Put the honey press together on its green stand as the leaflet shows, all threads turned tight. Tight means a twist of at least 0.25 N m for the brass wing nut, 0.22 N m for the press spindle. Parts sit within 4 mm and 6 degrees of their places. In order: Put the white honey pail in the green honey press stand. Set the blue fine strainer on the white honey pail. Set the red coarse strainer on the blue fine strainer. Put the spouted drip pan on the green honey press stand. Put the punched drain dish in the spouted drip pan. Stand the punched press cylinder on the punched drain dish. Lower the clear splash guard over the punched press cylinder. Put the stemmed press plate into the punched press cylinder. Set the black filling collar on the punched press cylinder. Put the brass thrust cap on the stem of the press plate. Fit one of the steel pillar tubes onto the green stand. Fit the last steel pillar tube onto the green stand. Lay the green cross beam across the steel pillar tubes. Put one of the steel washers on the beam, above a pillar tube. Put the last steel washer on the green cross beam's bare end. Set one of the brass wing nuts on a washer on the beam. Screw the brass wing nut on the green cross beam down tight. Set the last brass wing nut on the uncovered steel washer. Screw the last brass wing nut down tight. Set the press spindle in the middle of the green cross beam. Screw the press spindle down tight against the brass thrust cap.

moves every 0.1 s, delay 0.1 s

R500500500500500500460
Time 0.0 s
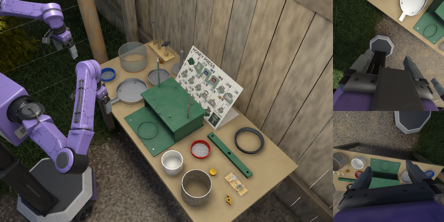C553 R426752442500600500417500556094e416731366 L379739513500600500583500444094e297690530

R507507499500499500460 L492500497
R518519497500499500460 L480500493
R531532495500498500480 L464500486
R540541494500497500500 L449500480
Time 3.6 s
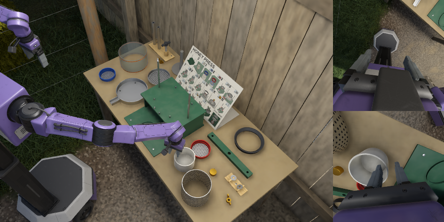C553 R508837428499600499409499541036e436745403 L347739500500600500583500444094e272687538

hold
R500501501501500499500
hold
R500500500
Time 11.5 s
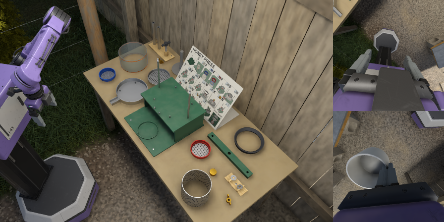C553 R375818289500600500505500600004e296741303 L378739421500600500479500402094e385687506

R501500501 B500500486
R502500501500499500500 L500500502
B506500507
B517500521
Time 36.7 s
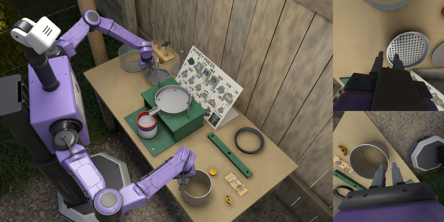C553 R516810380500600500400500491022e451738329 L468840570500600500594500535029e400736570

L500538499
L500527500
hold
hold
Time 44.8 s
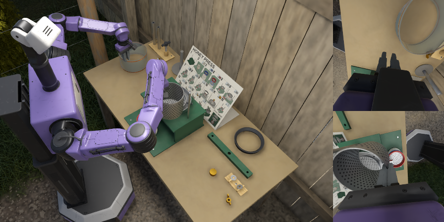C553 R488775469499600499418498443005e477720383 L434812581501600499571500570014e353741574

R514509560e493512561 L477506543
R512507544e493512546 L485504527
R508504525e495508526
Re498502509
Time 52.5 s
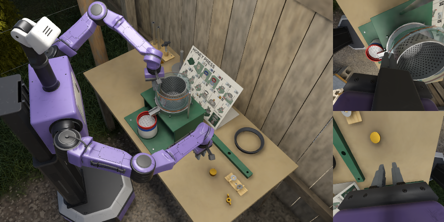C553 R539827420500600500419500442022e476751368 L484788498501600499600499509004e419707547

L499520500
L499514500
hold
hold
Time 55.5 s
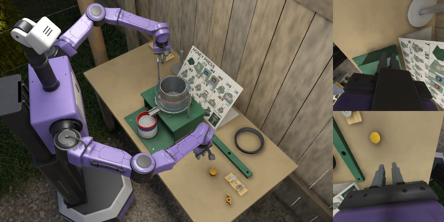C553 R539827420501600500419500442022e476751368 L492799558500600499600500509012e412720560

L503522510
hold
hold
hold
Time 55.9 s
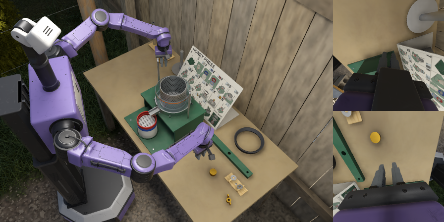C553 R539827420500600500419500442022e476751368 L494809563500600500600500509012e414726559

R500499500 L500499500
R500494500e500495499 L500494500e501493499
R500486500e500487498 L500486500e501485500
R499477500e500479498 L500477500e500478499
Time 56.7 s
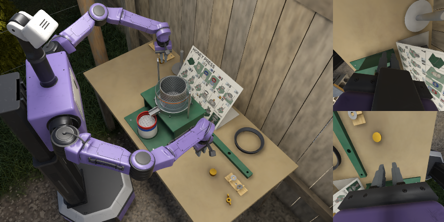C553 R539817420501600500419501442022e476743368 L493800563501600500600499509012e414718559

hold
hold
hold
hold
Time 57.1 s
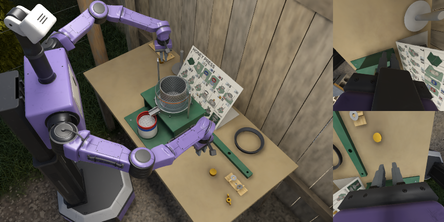C553 R539816419500600500419500442022e476740368 L494798563501600500600499509012e415714559

B501500501
B509500504
B522500511
B536501518
L504504502 B548501524
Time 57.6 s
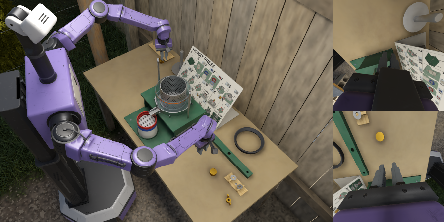C553 R544815424501600501420501440022e486740374 L496797566501600500599499511012e419714563

R503503504 B556501526
L501501501 B558501528
L499499500 B556502529
B551501526
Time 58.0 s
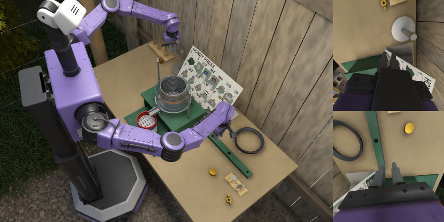C553 R566816444500600500424500435022e507740387 L508798582500600500598500518012e429714572

B542501519
B529501513
R499498497 L499498498 B515500508
hold
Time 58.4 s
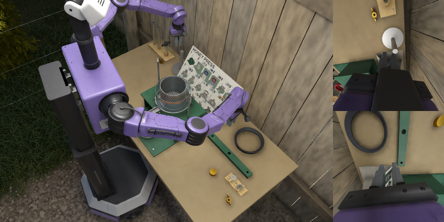C553 R583816463500600500428500430022e527740402 L516799597500600500597500525012e437714581

hold
hold
hold
hold
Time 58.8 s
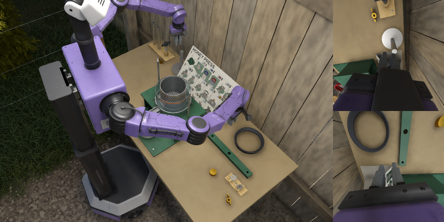C553 R582815463501600500429501430022e528740403 L515797597501600500597499525012e438714582

hold
hold
hold
hold
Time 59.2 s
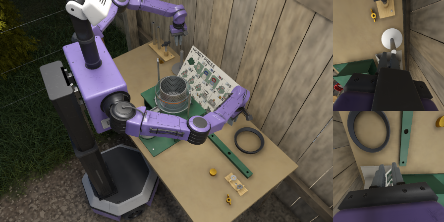C553 R583815463500600500429500430022e528740403 L516798597501600500597500525012e438714582

hold
L507505501500504500537
L513510501500509500500
L517514500500512500500
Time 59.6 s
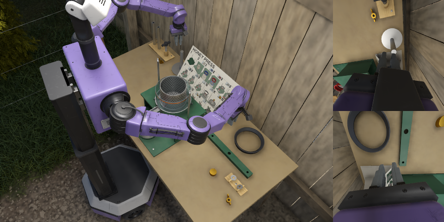C553 R583815463500600500429500430022e528740403 L517799598501600500597500523044e440715581

L518514500500512500500
L514510500500509500500
hold
hold
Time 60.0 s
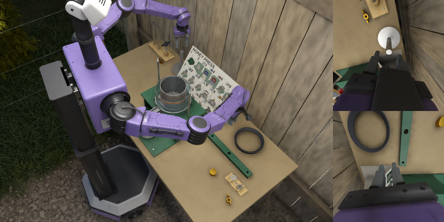C553 R583816463500600500429500430022e528740403 L522803598500600499599500510049e446720577

hold
hold
hold
L499514499
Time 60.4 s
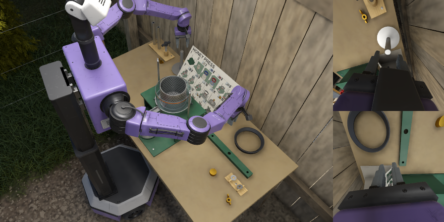C553 R583815463500600500429500430022e528740403 L522803598500600500600500509049e446720577

L498529497501500500500
L498541497
L499541498
L500529499
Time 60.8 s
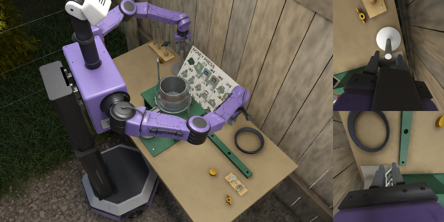C553 R583815463500600500429500430022e528740403 L522812597500600500600500509049e447724577

hold
L500504500500500500500
hold
hold
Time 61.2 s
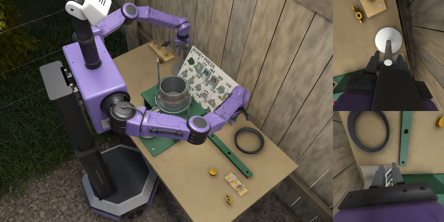C553 R583815463500600500429500430022e528740403 L522818597500600500600500509049e448728576

hold
R500500500500500500503 L500500500500500500460
L500500499500500500460
L500500499500500500461
hold
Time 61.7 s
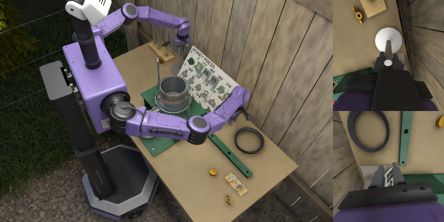C553 R583815463500600500429500430025e528740403 L522818597500600500600500509023e448728576

R504507493502501498500 L500496500
R510521481505504495500 L500488500
R517536468508507492500 L495476498
R521545459509509489500 L487462494
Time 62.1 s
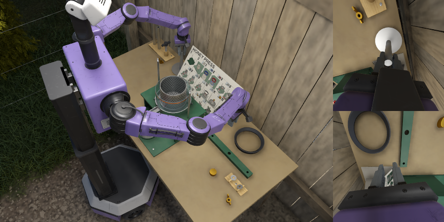C553 R584818461503600502428503431025e528740401 L522818597500600500600500509023e448728576

R522546457510509488500e488518469 L476451489
R521543458509508488500e488519474 L467444487
R516533467507507490500e490516481 L464440484
R510519480 L465439480
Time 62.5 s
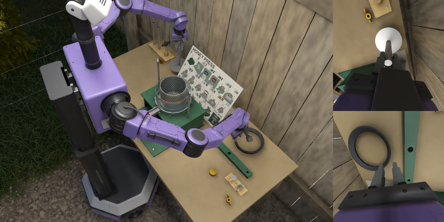C553 R592835446517598513422521441025e524748389 L514801594500600501600500509023e435713583

R504508491 L470439473
L477440466
L485442458
L494445452
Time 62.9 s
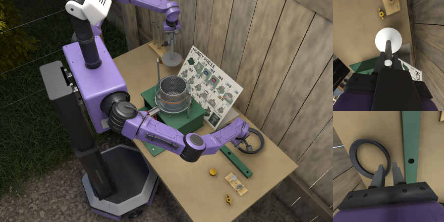C553 R594838443521597514421525444025e523749388 L504782585500600500600500509023e423701585

L501448448
R500500500 L507451445
L510453443
L511455442
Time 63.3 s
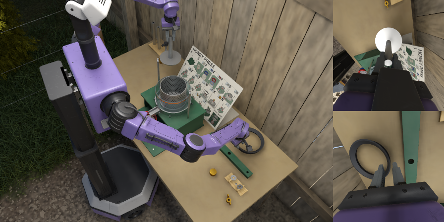C553 R594838443521597514421525444025e523749388 L505765567499600500600501509023e424693580

L510456441
L509458440
L508460439
L508462438
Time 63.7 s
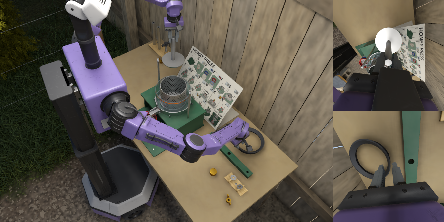C553 R594838443521597514421525444025e523749388 L508752550499600500600501510023e428688575

L505468436
L501477433
L497487431
L493497430e520490472
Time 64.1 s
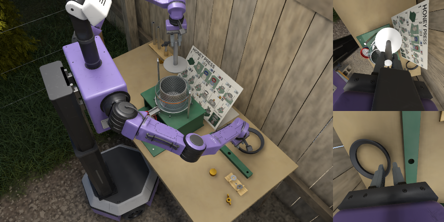C553 R594838443521597514421525444025e523749388 L510741525500600500600500510023e437681564

L491503435
L490505443
L492504458
L495502476
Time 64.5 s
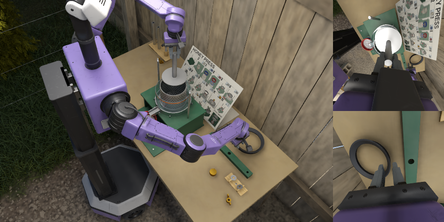C553 R594838443521597514421525444025e523749388 L507742504500600500600500510023e443679556

hold
hold
hold
hold
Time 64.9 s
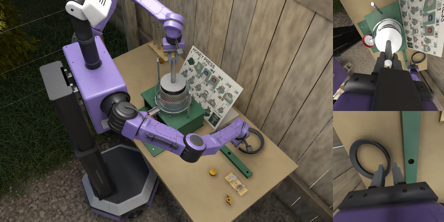C553 R594838443521597514421525444025e523749388 L507743500500600500600500509023e444679555

L499504501
L499510501501499500500
L499513501
L499512501
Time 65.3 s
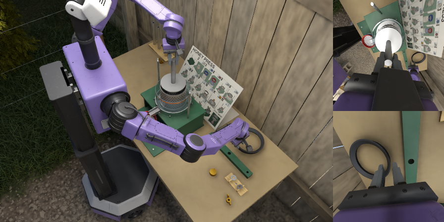C553 R594838443521597514421525444025e523749388 L507744500500600500600500510023e444679555

L499510500
L499508499
L499505499
hold
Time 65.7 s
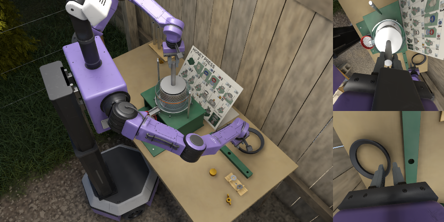C553 R594838443521597514421525444025e523749388 L507749500500600501599500510023e445681556

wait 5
L499497500
hold
hold
R503512502501500500500 L499507500
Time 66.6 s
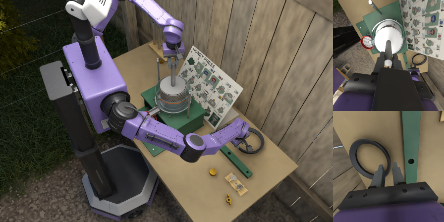C553 R594838443521597514421525444025e523749388 L506750500500600501599500510023e446681556

R506525504 L500517500
R508535505 L500525500
R508536505 L501528501
R505525504 L500534500
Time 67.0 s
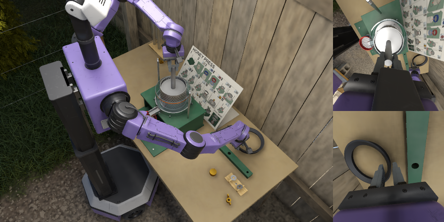C553 R597848444520597515421525444025e523754397 L507757500500600501599500510023e448684557

R502513502 L499540500
L498544500
L498544500
L499538500e512514498
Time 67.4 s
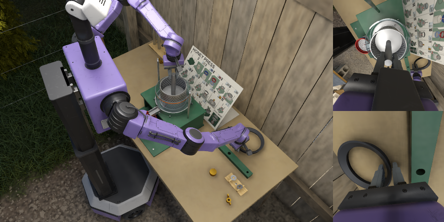C553 R597851445521597515421526444025e523756400 L507770500500600501599500510023e451688557

L499530500e509511497
L499517500e506506497
hold
L499500499
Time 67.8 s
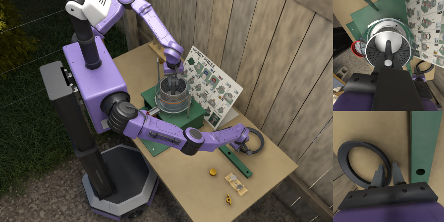C553 R597851445521597515421526444025e523756400 L507781500500600501599500510023e455693557

hold
hold
R500500500500500500483 L500500500500500500517
hold
hold
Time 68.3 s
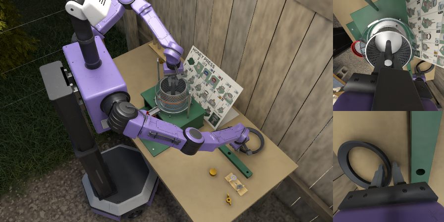C553 R597851445521597515421526444012e523756400 L507781500500600501599500510040e455693557

hold
R500496500 L499492500
R500488500500500500504 L499476500
R498475500 L498464507
